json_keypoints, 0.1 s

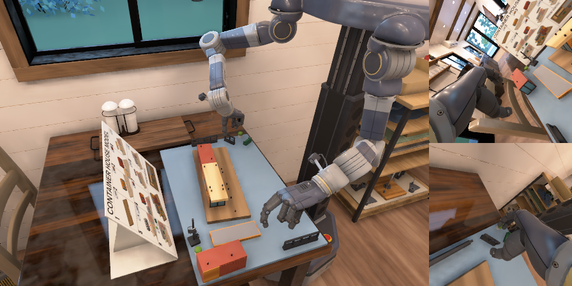R 294 -232 85, 0 0 -100, -94 -34 0, 57, tips 15 11 124, 24 83 125, 6 83 125, -10 40 66, -21 39 60. L 521 296 177, 43 9 -90, -84 39 -37, 68, tips 16 -5 125, 24 -88 126, 6 -88 126, -10 -40 66, -22 -39 59. Base. Camera 919 585 787, -44 -66 -61, -84 55 1
{"right": {"points": [293.6, -232.0, 204.5, 330.0, -218.3, 84.6, 257.3, -245.0, 84.5], "thumb": [15.0, 10.5, 124.4], "index": [23.7, 82.9, 125.3], "middle": [6.2, 83.2, 125.3], "ring": [-9.9, 40.2, 65.9], "little": [-20.9, 39.1, 59.6]}, "left": {"points": [469.3, 285.6, 285.1, 483.8, 313.2, 161.1, 558.4, 278.8, 193.6], "thumb": [15.5, -5.0, 124.5], "index": [24.0, -88.5, 125.7], "middle": [6.3, -88.4, 125.7], "ring": [-9.8, -40.2, 66.0], "little": [-21.7, -38.8, 59.3]}, "base": [0.0, 0.0, 0.000]}

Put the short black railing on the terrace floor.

{"right": {"points": [294.3, -231.7, 198.2, 330.7, -218.3, 78.2, 257.7, -244.8, 78.2], "thumb": [15.2, 10.4, 124.4], "index": [23.7, 83.0, 125.3], "middle": [6.2, 83.3, 125.3], "ring": [-10.0, 40.2, 66.2], "little": [-20.9, 39.1, 60.0]}, "left": {"points": [469.9, 286.1, 284.6, 484.2, 313.5, 160.5, 558.9, 279.1, 193.1], "thumb": [15.6, -4.4, 124.5], "index": [23.9, -89.0, 125.9], "middle": [6.3, -89.2, 125.6], "ring": [-9.8, -40.5, 65.9], "little": [-21.5, -38.8, 59.3]}}
